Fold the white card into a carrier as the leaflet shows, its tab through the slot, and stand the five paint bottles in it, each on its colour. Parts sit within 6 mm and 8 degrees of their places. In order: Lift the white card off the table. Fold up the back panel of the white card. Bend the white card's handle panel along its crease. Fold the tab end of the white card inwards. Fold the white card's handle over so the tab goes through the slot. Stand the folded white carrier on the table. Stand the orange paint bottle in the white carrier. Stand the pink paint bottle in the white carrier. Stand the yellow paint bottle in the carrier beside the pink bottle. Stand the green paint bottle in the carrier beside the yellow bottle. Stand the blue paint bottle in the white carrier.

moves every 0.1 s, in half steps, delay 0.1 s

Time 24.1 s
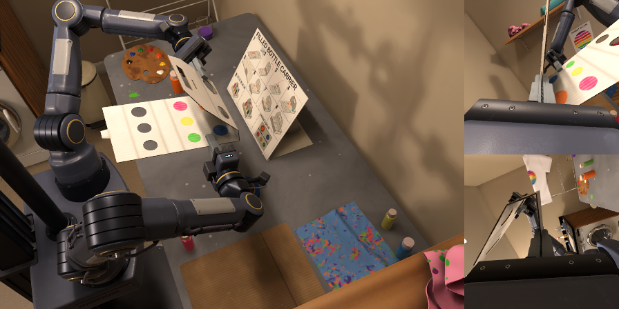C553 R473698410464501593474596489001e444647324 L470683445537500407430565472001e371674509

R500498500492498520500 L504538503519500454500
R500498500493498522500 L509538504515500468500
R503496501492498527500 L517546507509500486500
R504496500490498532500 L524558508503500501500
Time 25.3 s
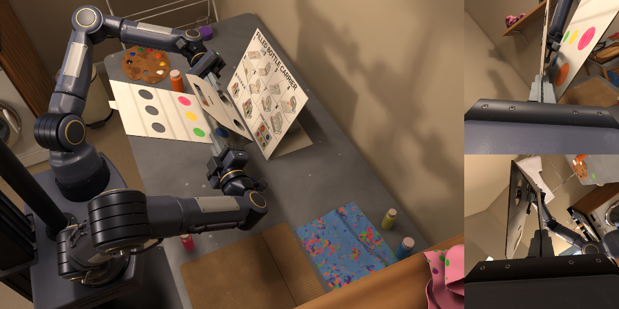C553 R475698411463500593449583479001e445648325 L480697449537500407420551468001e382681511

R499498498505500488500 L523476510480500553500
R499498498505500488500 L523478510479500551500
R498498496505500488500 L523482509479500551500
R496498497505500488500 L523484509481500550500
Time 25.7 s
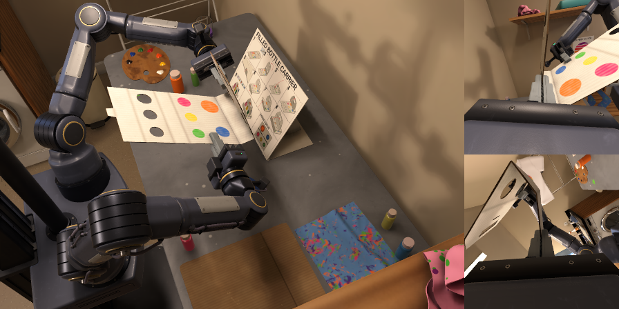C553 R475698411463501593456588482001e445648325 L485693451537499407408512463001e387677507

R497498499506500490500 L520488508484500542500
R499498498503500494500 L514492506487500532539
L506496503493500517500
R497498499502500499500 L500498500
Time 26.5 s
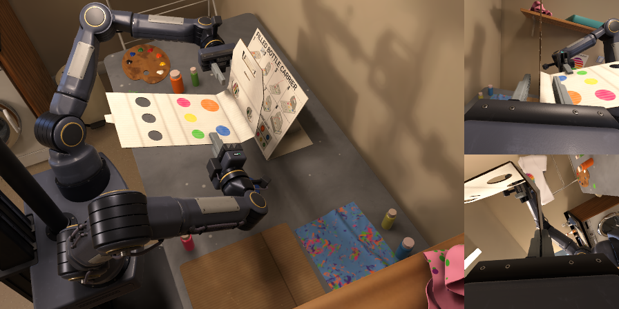C553 R475698411463500593460590484001e445648325 L489691452537500407408487463040e390676505

hold
L490498516
L483498536500500500492
L478494552501500502500
L479484554499500503500
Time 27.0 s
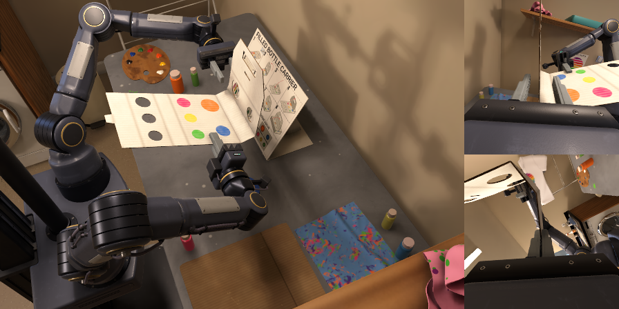C553 R475698411463500593460590484001e445648325 L487691457537500407408486463040e388676506

L489464544497500504500
L500446527498500505500
L513442500498500505500
R498498496 L518448479498500505500
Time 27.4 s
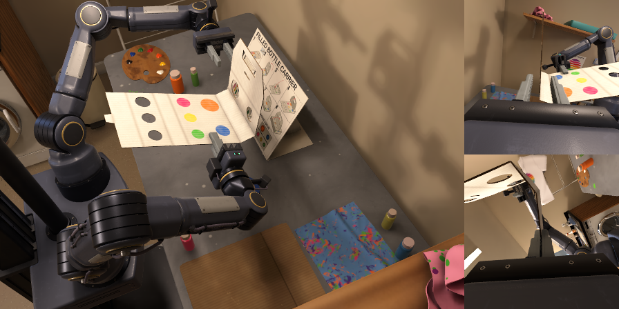C553 R475698411463500593460590484001e445648325 L486683466537500407409483463032e388674505

L523466458
L522484448
L520496447
L514498459
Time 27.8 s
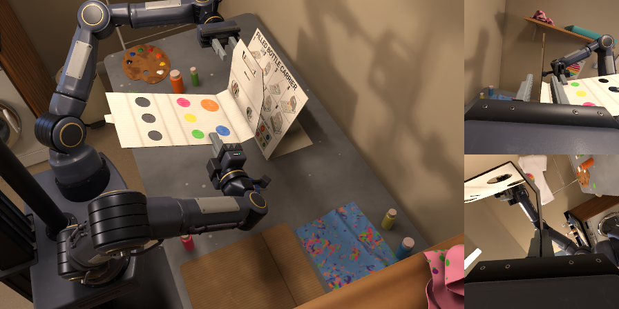C553 R475698411463500593460590484001e445648325 L491677457537500407409481464032e392672502

L506498477
L500498491
hold
L498498501500498500468
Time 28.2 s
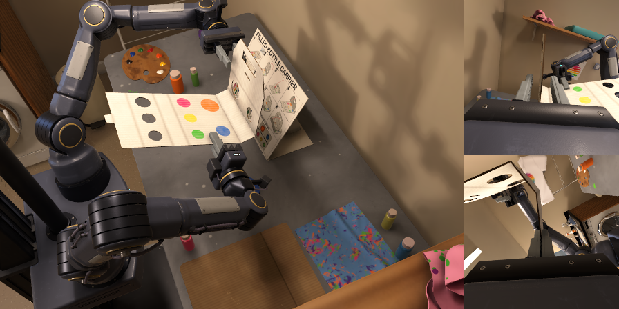C553 R475698411463500593460590484001e445648325 L493677453537500407409481464032e393672502

hold
L497498499500500500500
hold
hold
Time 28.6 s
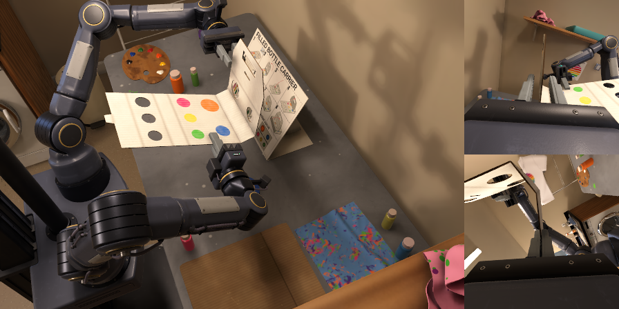C553 R475698411463500593460590484001e445648325 L493677453537500407409481463012e392672502

L497500499
hold
hold
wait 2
L503500501494500514500
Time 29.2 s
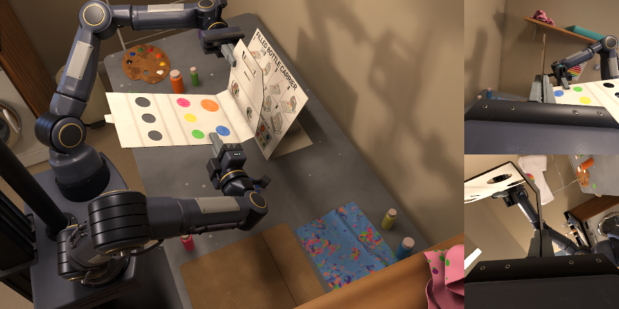C553 R475698411463500593460590484001e445648325 L493677453537500407409481463001e392672502

L508502503488500529500
L511504503482500543500
L513506502479500551500
L513508504479500554500
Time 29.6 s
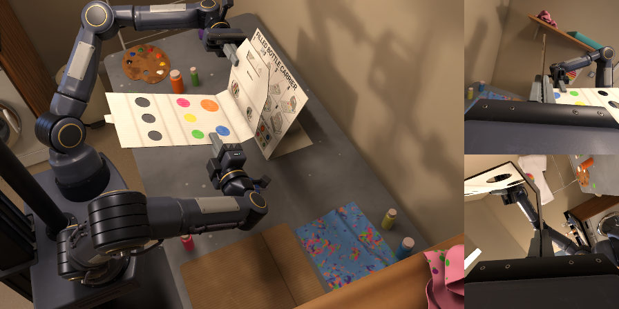C553 R475698411463500593460590484001e445648325 L495678454537500407416457466001e395672500

L511510503479500554500
L510512502479500554500
L508514503477500555500
L507516501476500558500
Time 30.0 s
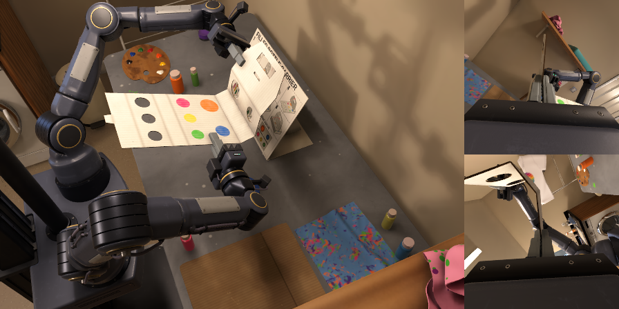C553 R475698411462500593460590484001e445648325 L498681455538500407440424476001e399673499

L504516500478500557500
L504516500477502555500
L502518499478502557500
L499518498479500554500
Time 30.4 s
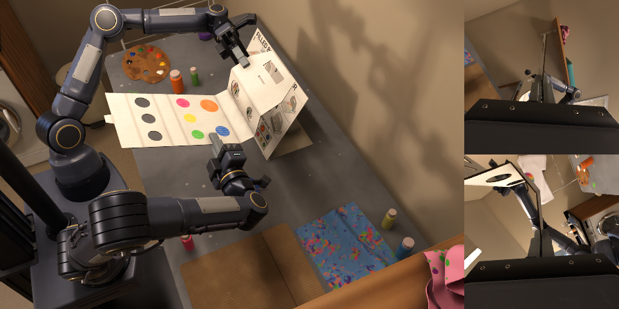C553 R475698411463500593460590484001e445648325 L500684456538499407476403491001e401673498

L496518497479500554500
L496520497480500556500
L495520496480500556500
L493520495478500557500
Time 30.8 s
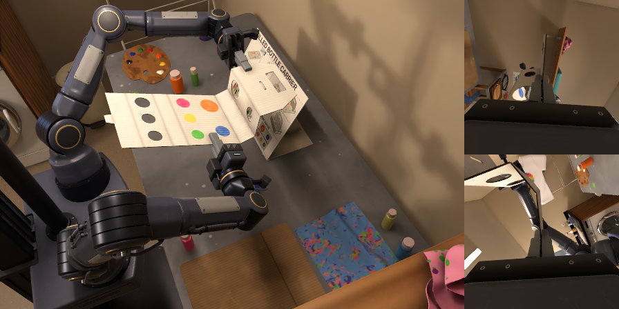C553 R475698411463500593460590484001e445648325 L500688456538500407515401506001e402673497

L491518496477500555500
L488516495479500554500
L487514493479500554500
L485514492480500556500
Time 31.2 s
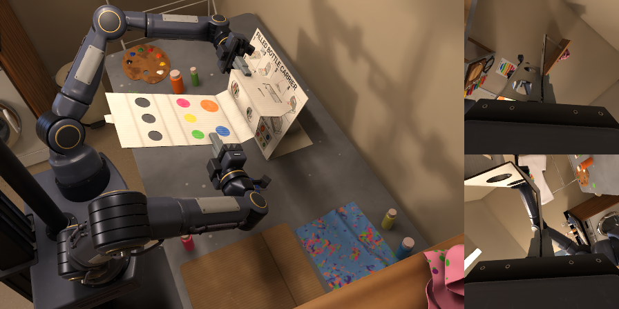C553 R475698411463500593460590484001e445648325 L498692455538499407552417521001e401672497

L485514492479500554500
L487510493483500545500
L490506494488500533500
L496500497497500508500
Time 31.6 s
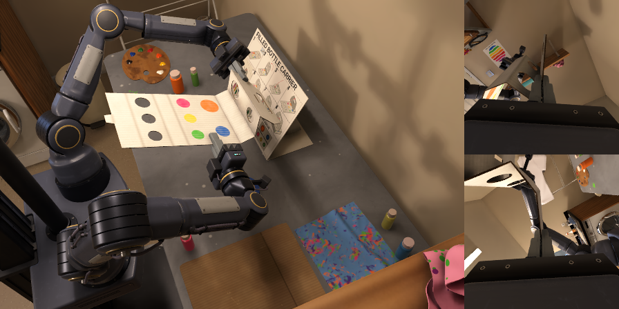C553 R475698411463500593460590484001e445648325 L496695454538500407577444531001e400670496

L502496499509500482500
L506490503515500465500
L508488503520500456500
L509486504520500451500
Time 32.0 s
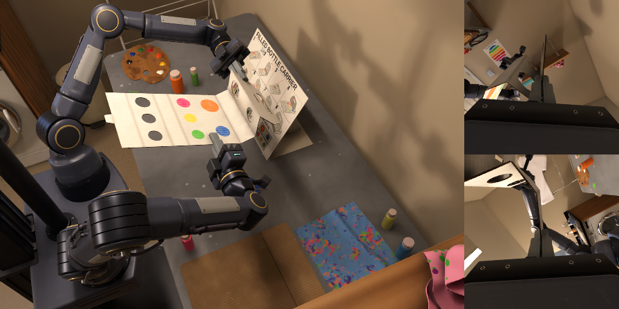C553 R475698411463500593460590484001e445648325 L497694455537500407568432528001e401671496

L508486503520500451500
L506484503521500450500
L505482502521500450500
L503482501520500451500
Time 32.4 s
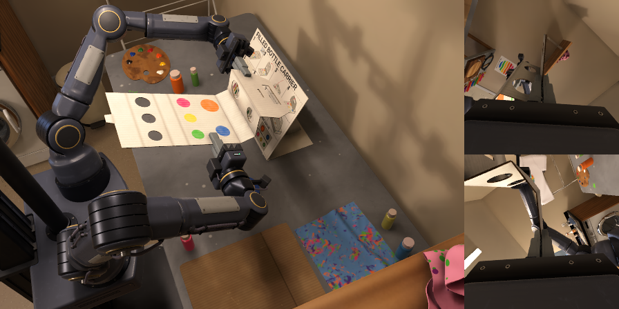C553 R475698411463500593460590484001e445648325 L499691456537500407539409516001e402673497

L502482499520500451500
L500482500521500453500
L500482500519500454500
L499484498515500460500
